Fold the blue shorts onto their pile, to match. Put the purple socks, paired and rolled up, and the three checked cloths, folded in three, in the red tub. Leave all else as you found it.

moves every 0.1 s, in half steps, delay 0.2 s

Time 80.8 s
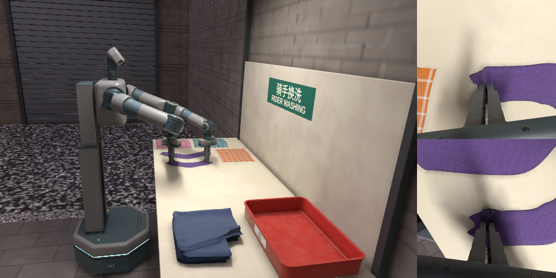C517 R441697731500600500592500460005e452606651 L503697741500600500417500444005e433610786

hold
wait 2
R500492500 L492490502
R500478500 L492478502
R498460502 L494458504
R496442506 L494440508
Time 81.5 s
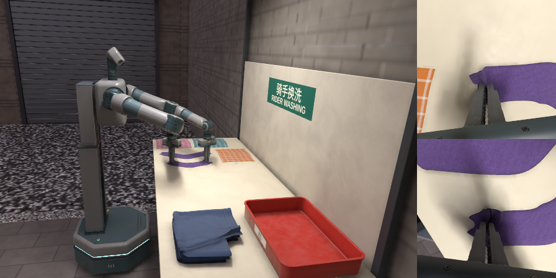C517 R441697731500600500592500460005e452605651 L503697741500600500417500444005e433609787

R494434508498500498500 L492432512500498500500
R496432510 L492432514
R496436512 L494436518
R496440514 L492438520
R494444518e512464516 L492440524498498500500
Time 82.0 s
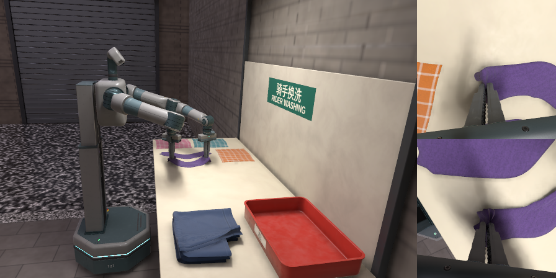C517 R441686732501600500592499460005e454599652 L502686742500600500417500444005e436603795

R492446522e514462522 L490444526
R490446532e516464532 L490444536
R490446540 L488448544500498502500
R488452548 L489452554
R489462552 L487460558
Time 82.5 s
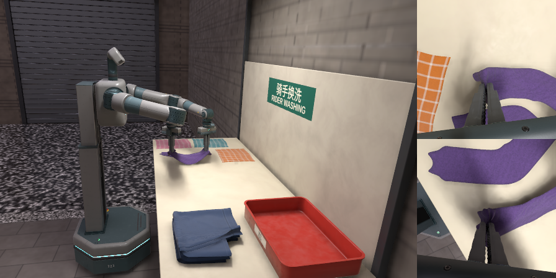C517 R440675736501600499592499460005e457592656 L501675747500600499418500443005e438598806

R487478552500498500500 L487476556500498500500
R489494552 L487492556
R488512550 L487512554
R488528548500498500500 L487526554500498500500
R488538548 L485538552
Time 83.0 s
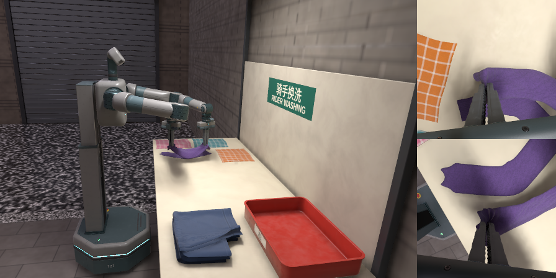C517 R438670747500600499592499461005e460591667 L499670759500600500419500442005e438596818

R488544548500498500500 L487544554500496500500
R488544548 L487546552
R486544548 L488544550
R488544546502498498500 L486542548
R488544544 L486542546
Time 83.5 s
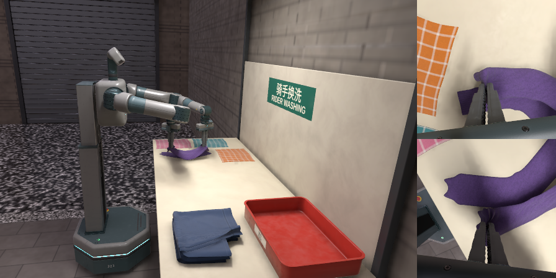C517 R437678755500600499593500462005e461597677 L497677768500600500420500441005e435600828

R488544544 L488544546
R488544544500498500500e496528550 L490542546500498500500
R488544546 L490544548
R488542546 L488542548
R488538542 L488538544500500500495
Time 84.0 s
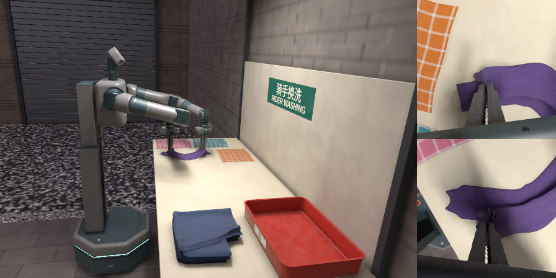C517 R435687764500600499593500463005e460604687 L496686777500600500420500440005e433605835

R490532538 L488532540
R492524530 L490524530
R494516522 L492516522
R496510512 L496508512
hold
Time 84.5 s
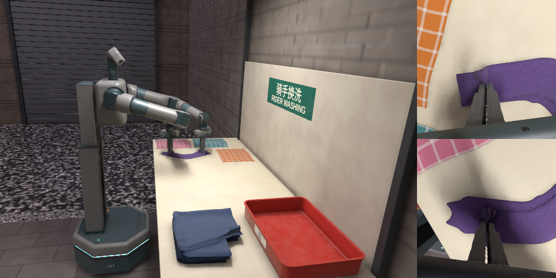C517 R433694772500600499593500463005e459608695 L494693785500600500420500440003e430609840

hold
hold
R498498500
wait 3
L500498498
L502500498
hold
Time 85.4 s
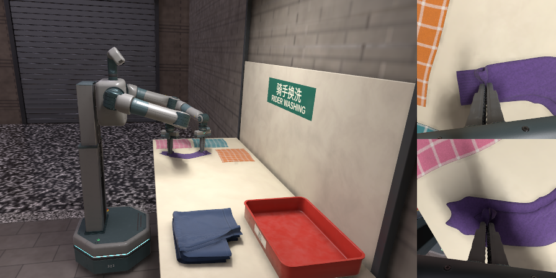C517 R433695773500600499593500463005e459609695 L494694786500600500420500440003e430609840

hold
hold
R498492504 L498492500
R500488508 L496488502
R502482514 L494484504
R504482516 L494484506
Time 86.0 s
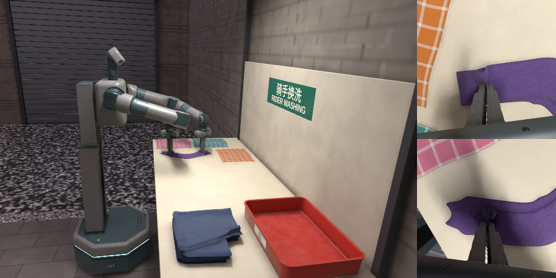C517 R433694773500600500593500463005e459609696 L494694786500600500420500440003e430609840

R504490516 L494490506
R504498516 L494498506
R502510512 L494508506
R500516510 L496514504
R500518508 L496516504
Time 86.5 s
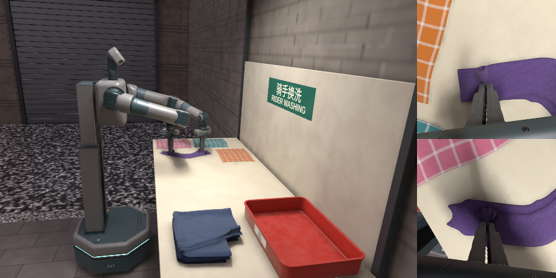C517 R434693777500600499593500463005e459608698 L493693787500600500420500440003e430608842

R500516506 L496512502
L496508500
hold
hold
hold
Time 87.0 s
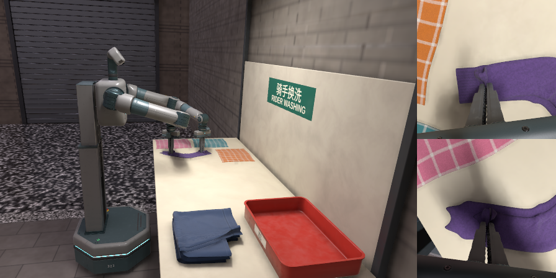C517 R434695778500600499593500463005e458610699 L493695788500600500420500440003e429609842

hold
hold
R498500498
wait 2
R496500498500498500510 L500498502500500498510
R492500500500498500515 L504498504500500498513
R488500502 L506498506
R484500504502500500513 L508498508500500500512
